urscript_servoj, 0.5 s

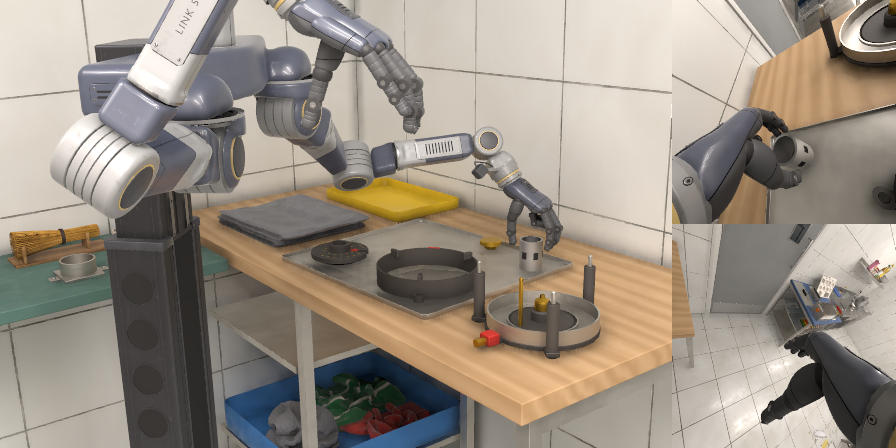R joints 86 103 -33 84 97 -110 9, 367 -428 490, 0 0 -100, 100 0 0, 96, tips 15 -12 123, 21 106 124, 4 106 125, -13 107 122, -28 104 102. L joints 73 59 -65 63 74 -65 -40, 531 487 65, 0 0 -100, -95 30 0, 65, tips 15 -7 125, 24 -87 125, 6 -87 125, -10 -40 66, -21 -39 59. Torso joints 597. Base. Camera 578 -1342 647, -25 93 -28, 97 25 -4
servoj([1.4947, 1.8064, -0.5788, 1.4738, 1.6880, -1.9212, 0.1512]) # right
rq_move(0) # right
set_thumb([0.015, -0.012, 0.123]) # right
set_index([0.021, 0.106, 0.124]) # right
set_middle([0.004, 0.106, 0.125]) # right
set_ring([-0.013, 0.107, 0.122]) # right
set_little([-0.028, 0.104, 0.102]) # right
servoj([1.2674, 1.0284, -1.1425, 1.0998, 1.2919, -1.1365, -0.6972]) # left
rq_move(83) # left
set_thumb([0.015, -0.007, 0.125]) # left
set_index([0.024, -0.087, 0.125]) # left
set_middle([0.006, -0.087, 0.125]) # left
set_ring([-0.010, -0.040, 0.066]) # left
set_little([-0.021, -0.039, 0.059]) # left
set_torso([0.597])
set_base([0.000, 0.000, 0.0000])

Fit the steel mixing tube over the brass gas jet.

rq_move(178) # left
set_thumb([0.016, -0.034, 0.121]) # left
set_index([0.023, -0.066, 0.124]) # left
set_middle([0.006, -0.066, 0.123]) # left
set_ring([-0.010, -0.040, 0.064]) # left
set_little([-0.021, -0.039, 0.057]) # left
